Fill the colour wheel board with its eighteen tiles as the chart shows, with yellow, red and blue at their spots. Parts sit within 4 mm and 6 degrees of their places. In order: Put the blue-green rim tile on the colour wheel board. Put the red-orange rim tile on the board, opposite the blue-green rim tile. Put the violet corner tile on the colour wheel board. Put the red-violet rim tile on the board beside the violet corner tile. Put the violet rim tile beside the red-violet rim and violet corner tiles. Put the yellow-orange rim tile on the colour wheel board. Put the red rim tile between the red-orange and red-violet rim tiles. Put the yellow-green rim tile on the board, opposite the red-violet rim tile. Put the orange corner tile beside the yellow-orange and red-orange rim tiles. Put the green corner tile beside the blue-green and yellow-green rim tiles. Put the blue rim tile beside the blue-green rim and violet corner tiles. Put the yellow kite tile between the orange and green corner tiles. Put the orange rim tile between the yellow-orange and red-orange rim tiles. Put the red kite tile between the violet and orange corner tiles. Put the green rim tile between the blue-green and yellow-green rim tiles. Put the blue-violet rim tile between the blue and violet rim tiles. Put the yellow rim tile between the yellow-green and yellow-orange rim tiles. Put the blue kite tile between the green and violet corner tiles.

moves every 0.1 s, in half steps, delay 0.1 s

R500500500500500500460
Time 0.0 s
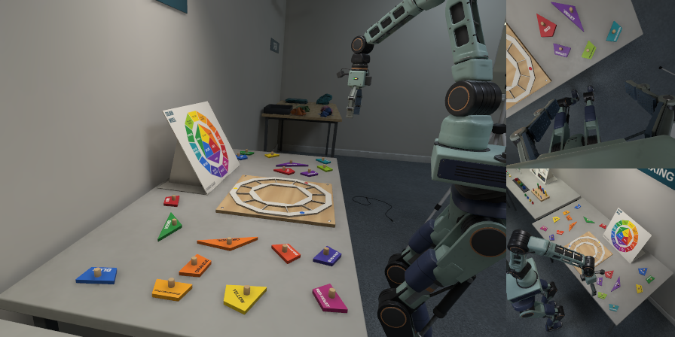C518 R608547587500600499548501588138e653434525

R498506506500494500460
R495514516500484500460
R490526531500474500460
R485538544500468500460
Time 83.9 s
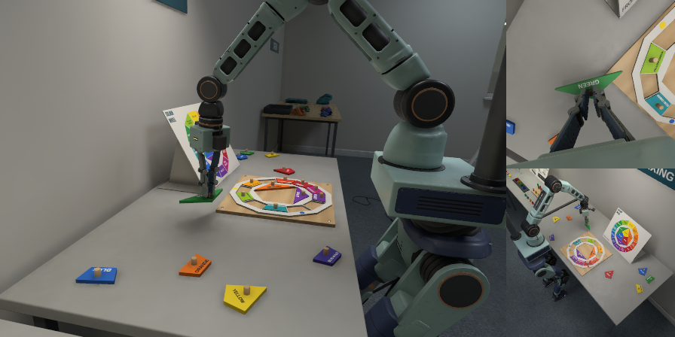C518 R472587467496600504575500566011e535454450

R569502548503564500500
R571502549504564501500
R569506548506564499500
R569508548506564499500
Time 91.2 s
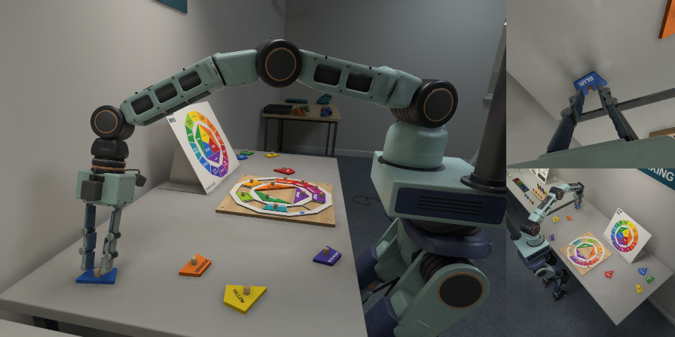C518 R423601393492596472596500471033e510500422

hold
R498500499
hold
R500500500
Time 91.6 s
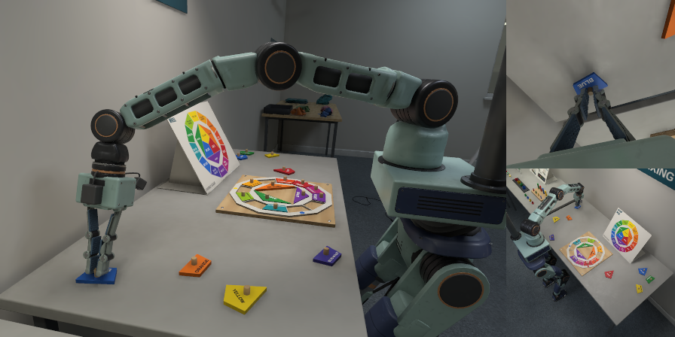C518 R423603393492596472596500472012e510502422

R502494501
R502466501
R503438503
R518430512500498500500
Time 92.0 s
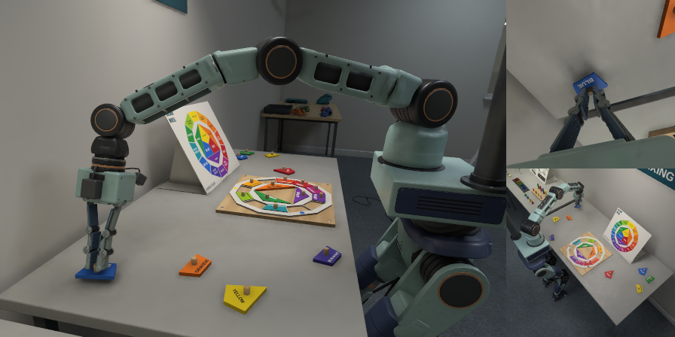C518 R423598393491596472596500471011e510499422

R535440526502496501500
R556456542502494501500
R574474555503492500500
R588490566503492500500e541414541
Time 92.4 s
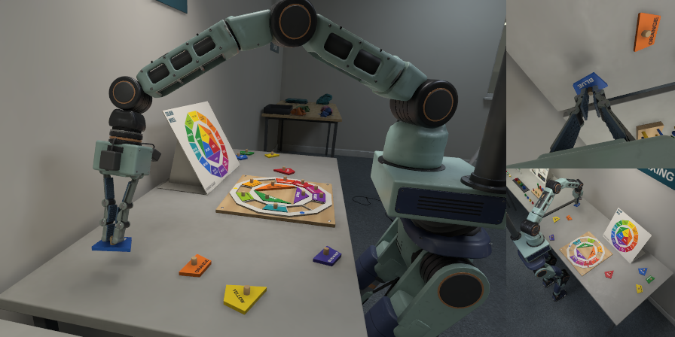C518 R432586400490596473597502474011e516481425

R594496571503492500500e543422545
R599500575503492500500e544432544
R600502573504492498500e544440544
R600502573504492498500e544446544
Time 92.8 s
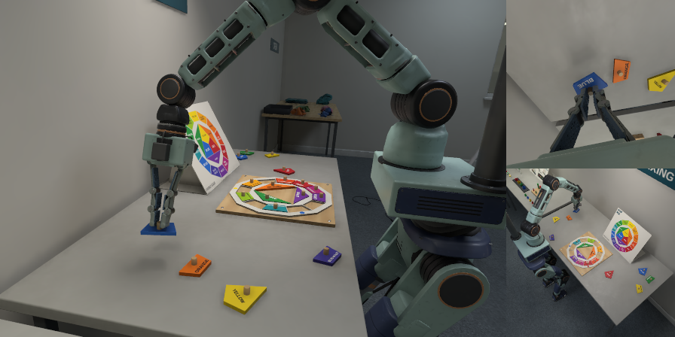C518 R453586415490596474598504480011e526463434

R600500573503492500500
R599502575503492500500
R597500574501492498500
R599500575501492498500
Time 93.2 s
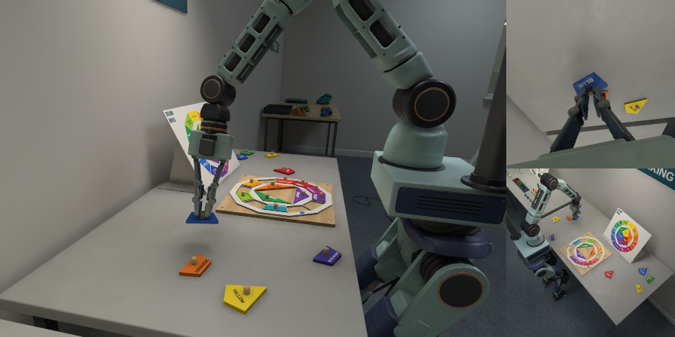C518 R475586431491597476599506486011e536451444

R599500572503492500500
R599502572503492500500
R599502575503492500500
R596502572503492500500
